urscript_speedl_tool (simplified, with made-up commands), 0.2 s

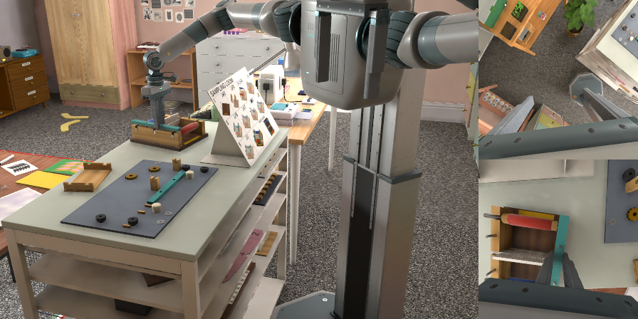R -335 603 1855, 0 100 1, -50 0 -87, 21. L 183 202 839, 0 100 0, -45 0 89, 128. Base. Camera 698, -1 38 92, 100 2 0

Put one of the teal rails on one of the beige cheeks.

right: speedl(in_tool([0.002, 0.001, 0.023, 0.00, 0.00, 0.00]), a=5)
right: rq_move(255)
left: speedl(in_tool([0.000, 0.000, 0.000, 0.00, 0.00, 0.00]), a=5)
left: rq_move(0)
set_base([0.000, 0.000, 0.00])
